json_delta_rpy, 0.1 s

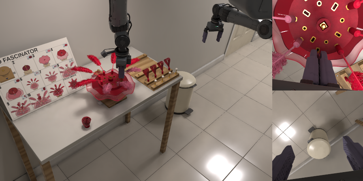R 509 -126 962, 0 0 -100, 0 100 0, 94. L 207 540 960, 0 -1 -100, 96 -27 0, 6. Base. Camera -804 737 1703, 75 -21 -63, -23 -97 5

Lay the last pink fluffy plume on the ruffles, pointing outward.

{"left": {"position": {"x": 0.1, "y": 0.6, "z": -6.2}, "rotation": {"roll": 0.4, "pitch": -0.3, "yaw": 0.0}}}
